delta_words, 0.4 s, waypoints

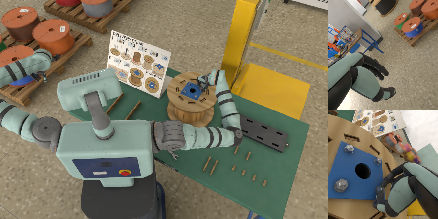R 187 1095 908, 1 100 0, -44 0 90, 4, tips 14 27 90, 16 49 92, 6 38 53. L -612 941 845, 0 100 0, 93 0 -38, 27, tips 13 -20 104, 18 -59 105, 3 -59 105. Base. Camera 1289, -1 82 57, 100 1 0

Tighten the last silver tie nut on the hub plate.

R right 0 tipaway 0 open 8t500494500i499506500m500499504 L right 0 open 1t500500500m500501500 B500500500
